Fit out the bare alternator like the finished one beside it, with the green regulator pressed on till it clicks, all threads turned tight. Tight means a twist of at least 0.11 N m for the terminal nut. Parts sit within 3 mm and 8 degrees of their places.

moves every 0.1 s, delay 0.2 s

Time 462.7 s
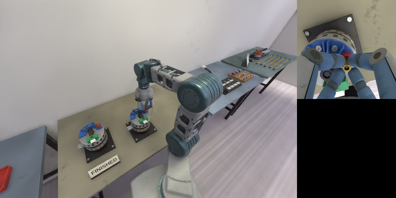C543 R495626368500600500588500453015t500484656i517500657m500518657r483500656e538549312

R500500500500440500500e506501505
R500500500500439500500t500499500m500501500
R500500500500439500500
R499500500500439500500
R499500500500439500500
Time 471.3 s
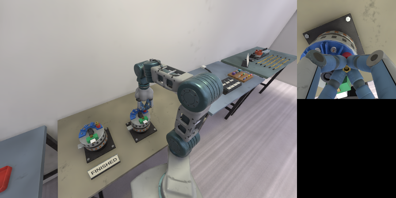C543 R495626368500600500582500443007t500487656i513500657m500513657r486500657e538549312

Rm500503499
hold
Rt500499500i502500500m500501500
Rt500498500i502500500m500501500r499500500
R501500499500494500500t500498501m500502501r498500500
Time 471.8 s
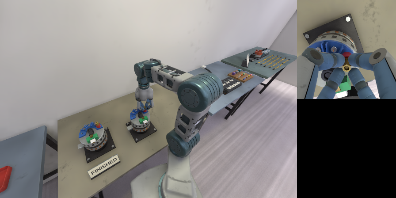C543 R495626368500600500582500443017t500483657i518500657m500518657r482500657e538549312

R501500499500481500500
R500500500500466500500i501500500
R500500501500451500500
R500500500500443500500
R500500500500440500500
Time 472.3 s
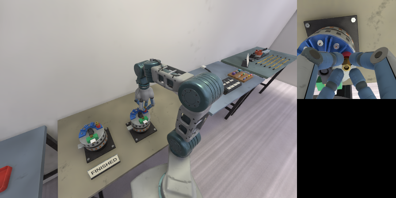C543 R495626368500600500597500475020t500480658i520500657m500520657r480500657e539549312

R500500500500439500500
R500500500500439500500
R500500500500439500500
R500500500500439500500
R500500500500439500500
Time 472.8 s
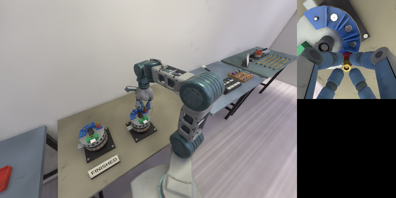C543 R495626368500600500566500575020t500480658i520500657m500520657r480500657e540550313

R500500500500439500500
R500500500500439500500
R500500500500439500500
R500500500500439500500
R500500500500439500500e504502504
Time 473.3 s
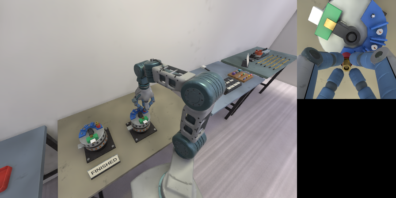C543 R495626368500600500462500592020t500480658i520500657m500520657r480500657e541550314

R500499500500439500500
R501500500500439500500
R500500500500439500500
R499500500500439500500
R500500500500439500500
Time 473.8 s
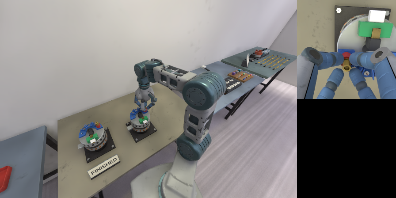C543 R495626368500600500400500506020t500480658i520500657m500520657r480500657e543551315

R500500500501439500500
R500500500501439500500
R500500500500439500500
R500500500500441499500
R500500500501443500500
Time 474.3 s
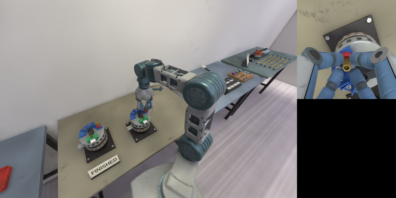C543 R495626368500600500450500413020t500480658i520500657m500520657r480500657e543551315

R500499499500449500500
R501500500500459500500
R500500500500473500500
R500500500500488500500
hold
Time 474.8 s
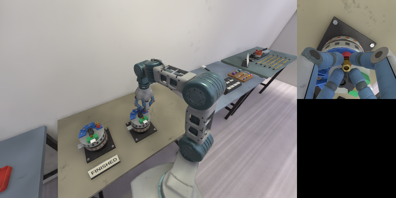C543 R495626368500600500537500407020t500480658i520500657m500520657r480500657e543551315

hold
hold
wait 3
R500501500
hold
hold
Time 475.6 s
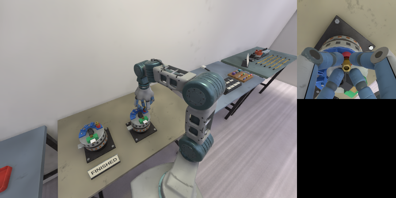C543 R495626368500600500542500409020t500480658i520500657m500520657r480500657e543551316

hold
Rt500505500i495500500m500495500r504500500
hold
Rt500505500i495500500m500495500r504500500
Rt500506500i495500500m500495500r505500500
Rt500500499i495500500m500499500
Rt500503499i498500499m500497499r501500500
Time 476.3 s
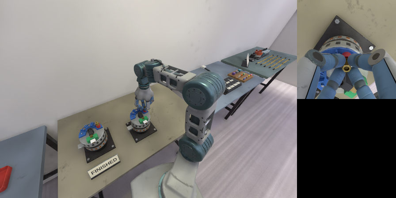C543 R495626368500600500542500409012t500485658i516500658m500516658r484500657e543551316

Rt500513493i483500490m500481490r516500491
Rt500523486i469500478m500467478r530500479
Rt500529479i460500467m500459466r539500468
Rt500528480i461500468m500460467r538500469
R500499499500506500500t500527481r537500470
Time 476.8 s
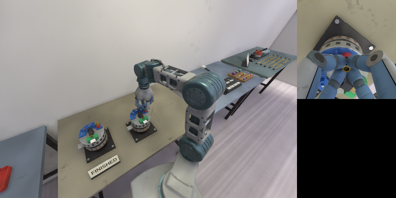C543 R495626368500600500542500409008t500487657i513500657m500514658r487500657e543551316

R500499499500519500500i462500469
R500499499500534500500
R500499499500549500500
R500499500500558500500
R500499500500561500500e502501500
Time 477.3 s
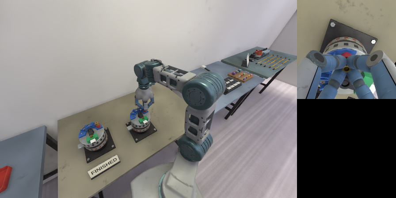C543 R495626368500600500508500400007t500487657i513500657m500513657r487500656e543551315

R500499500500561500500
R500499500500561500500
R499499500500561500500
R500499500500561500500
R500499500500561500500
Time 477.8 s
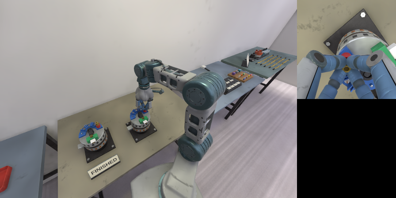C543 R495626368500600500414500448007t500487657i513500657m500513657r487500656e543551315

R500499500500561500500
R500499500500561500500
R500499500500561500500
R500499500500561500500e500500501
R500499500500561500500
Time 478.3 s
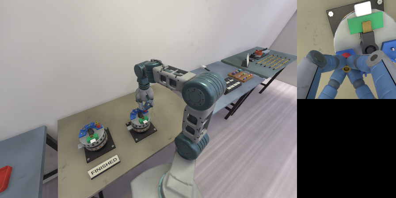C543 R495626368500600500416500554007t500487657i513500657m500513657r487500656e542550314

R500499501500561500500
R500499500499562500500
R500499500500561500500
R500499500500561500500
R501499500500561500500
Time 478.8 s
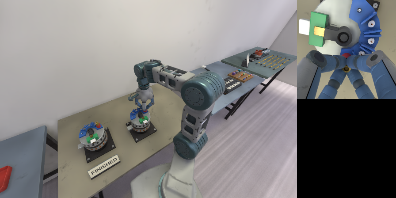C543 R495626368500600500511500599007t500487657i513500657m500513657r487500656e542550314

R501499500500561500500
R501499500500561500500e500500499
R501499500500561500500
R501499500500560500500
R500499500500557500500
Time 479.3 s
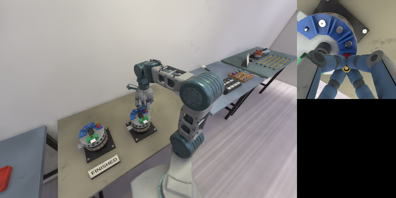C543 R495626368500600500597500524007t500487657i513500657m500513657r487500656e540550313

R500499500500550500500t500526483m500460467
R500499499500540500500
R500499499500526500500
R500499499500512500500
hold
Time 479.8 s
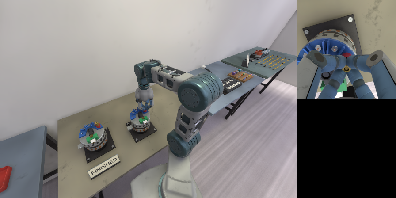C543 R495627368500600500586500449007t500487657i513500657m500513657r487500656e539549312

hold
Rt500521488i469500478m500468477r530500479
Rt500507496i489500494m500488494r511500494
Rt500499500i501500500m500501500r499500500
Rt500497500i503500500m500503500r497500500
Rt500496500i504500500m500505500r495500500
Rt500497499i503500499
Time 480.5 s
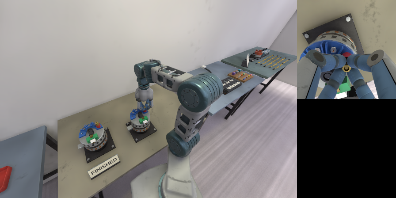C543 R495626368500600500583500444011t500485658i515500658m500515658r485500657e538549312

Rr499500500
Rt500498500i502500500r499500500
R500500501500498500500
R500500501500488500500
R501500500500474500500r499500500
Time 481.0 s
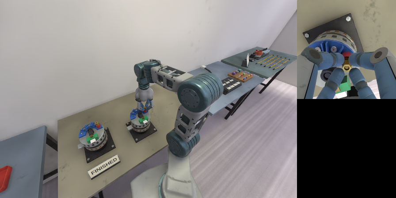C543 R495626368500600500583500444019t500481657i519500657m500519658r482500657e538549312

R501500500500458500500
R500500500500446500500
R499500500500440500500
R500499500500439500500e507501504
R501499500500439501500
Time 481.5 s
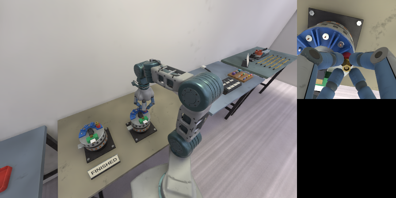C543 R495626368500600500600500509020t500481657i519500657m500519658r481500657e539550313

R501500500500439501500
R499500500500439500500
R499500500500439500500
R501500500500439500500
R501500500500439500500
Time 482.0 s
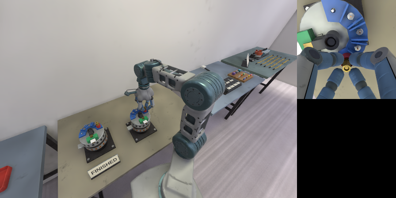C543 R495626368500600500536500593020t500481657i519500657m500519658r480500657e542550314

R499500500500439500500
R500500501500440500500
R500500500500439500500
R500500500500439500500
R500500500500439500500
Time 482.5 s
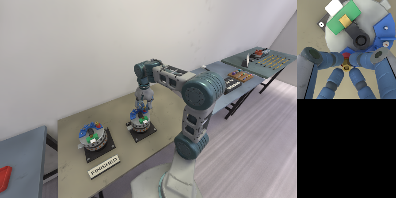C543 R495626368500600500425500566020t500481657i519500657m500519658r480500657e542550315

R500500500500439500500
R500500500501439500500
R500500500501439500500
R500500500500439500500
R500500500500439500500
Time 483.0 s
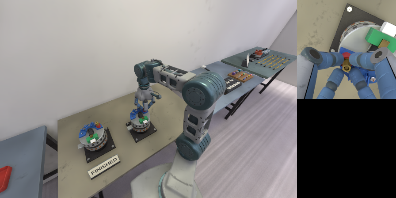C543 R495626368500600500408500461020t500481657i519500657m500519658r480500657e543550315

R500500500500439500500
R500499500501440500500
R500500500501442500500
R500500500500446500500
R500500500500455500500
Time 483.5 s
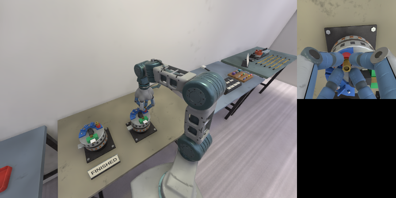C543 R495626368500600500482500402020t500481657i519500657m500519658r480500657e543551315

R500500500500466500500
R500500499500481500500
R500500500500493500500
R500500500
hold
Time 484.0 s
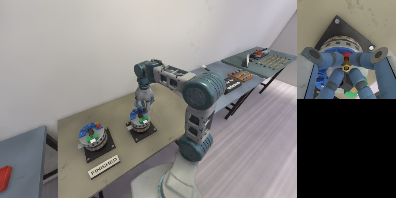C543 R495626368500600500542500409020t500481657i519500657m500519658r480500657e543551315

Rt500504500i496500500m500494499r504500500
hold
Rt500504500i496500500m500494499
Rt500504500i496500500m500498500r504500500
Rt500499500i500500501m500501500r504500500
Rt500501499i499500499m500498499r501500499
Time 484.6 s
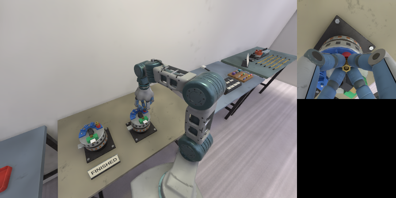C543 R495626368500600500542500409012t500485658i516500658m500515658r484500657e543551315

Rt500511494i483500490m500482490r515500491
Rt500520489i471500481m500470481r527500482
R500500500500502500500t500519488i471500480m500470480r528500481
R500499500500512500500t500518489i472500482r527500482
R500499500500526500500
R500499500500542500500e502501501
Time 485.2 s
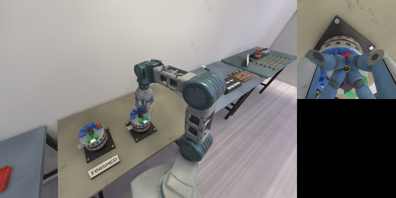C543 R495626368500600500539500408007t500487656i513500656m500513657r487500656e543551315

R500499500500554500500t500520487i469500478m500468477r530500478
R500499500500560500500t500523485i465500474m500464473r534500475
R500499500500561500500t500525483i463500471m500461469r537500471
R500499500500561500500
R500499500500561500500
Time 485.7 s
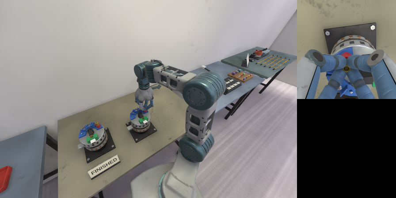C543 R495627368500600500455500411007t500487656i513500656m500513657r487500656e543551316

R500499500500561500500
R500499500500561500500
R500499500500561500500
R500499500500561500500
R500499500500561500500
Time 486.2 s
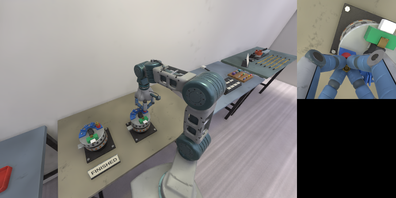C543 R495627368500600500400500500007t500487656i513500656m500513657r487500656e543550315

R500499500499561500500e501501501
R500499500499561500500
R500499500500561500500
R500499500500562500500
R500499500500559500500
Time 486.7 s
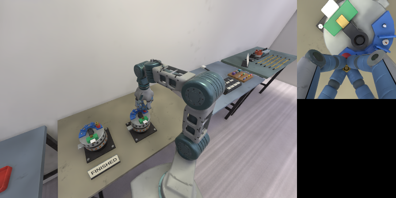C543 R495627368500600500456500590007t500487656i513500656m500513657r487500656e542550315

R500499500500545500500
R500499500500530500500
R500499500500523500500
R500499500500522500500
R500499500500521500500
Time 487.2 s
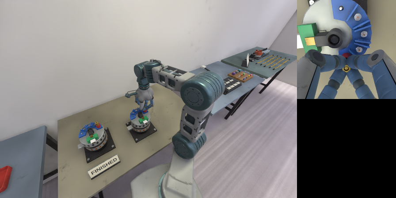C543 R495627368500600500536500593007t500487656i513500656m500513657r487500656e541550314

R500499500500521500500
R500499500500521500500
R500499500500521500500
R500499500500516500500
R500499500500511500500
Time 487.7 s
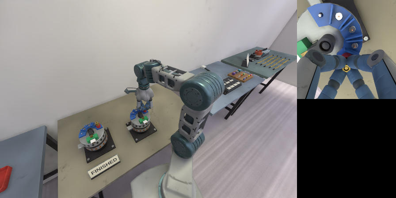C543 R495627368500600500569500573007t500487656i513500656m500512657r487500656e541550314

R500499500500508500500
R500500500500500500500
hold
hold
hold
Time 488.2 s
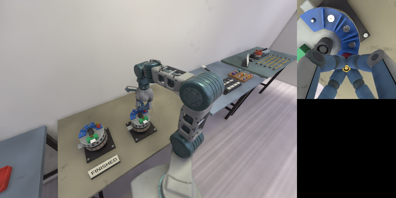C543 R495627368500600500577500564006t500487656i513500656m500512657r487500656e540550313

hold
Rt500524484i464500472m499463470r535500473
Rt500512493i481500489m500480488r518500489
Rt500499500i501500500m500501500r499500500
Rt500498500i502500500m500502500r498500500
Rt500496500i504500500m500504500r496500500
Rt500488500i512500500m500513500r489500500
Rt500475500i525500499m500526499r475500500
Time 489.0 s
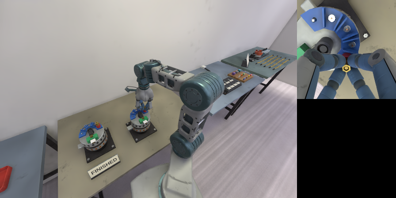C543 R495627368500600500577500564012t500484656i516500657m500515657r484500657e540550313

Rt500480501i520500500m500521500r480500501
hold
Rt500496501
Rt500497501
R500493500
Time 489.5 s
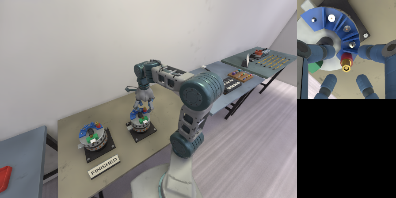C543 R495627368500600500577500564058t500462657i539500657m500539657r462500657e540550313

R500483500t500497501
R501475498504495502500t500499500
R503473496509487506500t500501500
R505475493513480508500
R506478493515477509500
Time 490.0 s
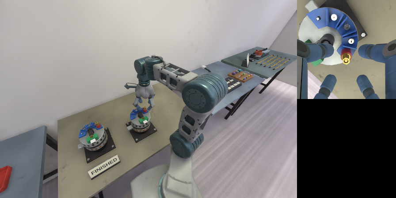C543 R495619368498600504573499568061t500459658i539500657m500539657r461500657e542549311

R506482492517477508500
R508484491518477507500
R509486490519478505500
R508487490520478504500
R508488490521479503500
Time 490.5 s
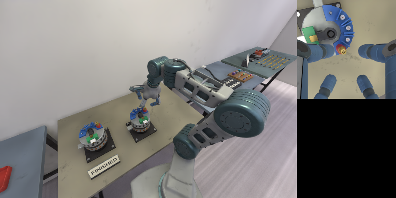C543 R498609365477593528541483590060t500460658i539500657m500539657r461500657e559552295

R509488489522480502500
R508489489521482501500e543532491
R507490491518486500500e532546499
R507492493516488500500e513553488
R506492491517488499500e498553469
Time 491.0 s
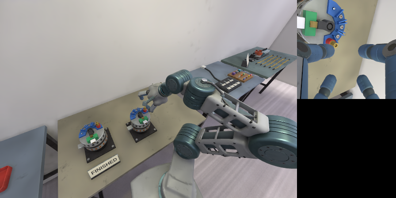C543 R502602360459576550510449586060t500460658i539500657m500539657r461500657e581565283

R510489488520488498500e493548459
R510487487518490498500e497536462
R510489488512493498500e499519472
R508491492506496499500e503506484
R503495496e503500495
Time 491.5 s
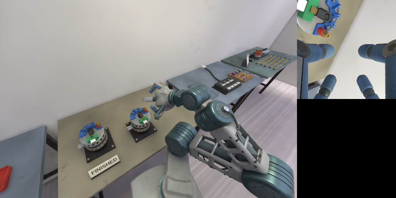C543 R506596354449559563493425565060t500460658i539500657m500539657r461500657e583590268

R500499499e503500501
hold
hold
hold
hold
